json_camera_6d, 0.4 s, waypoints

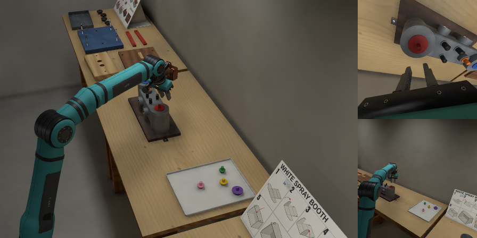R -64 -111 2127, 22 57 79, -81 -35 48, 30. Camera 2167, 0 -81 -58
{"arm": {"position": [-0.064, -0.111, 2.127], "rotation": [-0.548, 0.743, -0.384, -0.807, -0.349, 0.477], "gripper": 0.030}}

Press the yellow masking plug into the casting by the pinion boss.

{"arm": {"position": [0.024, -0.006, 2.035], "rotation": [-0.749, 0.439, -0.495, -0.660, -0.436, 0.612], "gripper": 0.030}}
